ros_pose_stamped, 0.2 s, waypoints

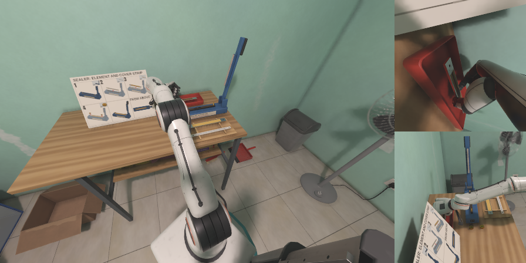R 771 -429 34, -30 -65 -70, 91 -42 0, 12, tips 22 42 176, 22 87 178, 9 64 89, -14 60 80, -31 59 72. Base. Camera 3 99 566, 53 -49 -69, -68 -73 0
pose: {position: {x: 0.7708, y: -0.4288, z: 0.0340}, orientation: {x: 0.778, y: 0.497, z: -0.324, w: 0.209}}
gripper: {position: 0.0123}
thumb: {thumb_x: 0.0220, thumb_y: 0.0421, thumb_z: 0.1763}
index: {index_x: 0.0221, index_y: 0.0875, index_z: 0.1779}
middle: {middle_x: 0.0093, middle_y: 0.0639, middle_z: 0.0893}
ring: {ring_x: -0.0140, ring_y: 0.0603, ring_z: 0.0800}
little: {little_x: -0.0312, little_y: 0.0594, little_z: 0.0725}
base: {forward: 0.0000, left: 0.0000, turn_left: 0.000}

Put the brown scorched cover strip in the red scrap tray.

pose: {position: {x: 0.7705, y: -0.4292, z: 0.0248}, orientation: {x: 0.777, y: 0.497, z: -0.324, w: 0.209}}
gripper: {position: 0.0000}
thumb: {thumb_x: 0.0234, thumb_y: 0.0600, thumb_z: 0.1713}
index: {index_x: 0.0251, index_y: 0.0704, index_z: 0.1725}
middle: {middle_x: 0.0092, middle_y: 0.0635, middle_z: 0.0896}
ring: {ring_x: -0.0141, ring_y: 0.0597, ring_z: 0.0805}
little: {little_x: -0.0306, little_y: 0.0594, little_z: 0.0724}
base: {forward: -0.0006, left: 0.0003, turn_left: 0.000}
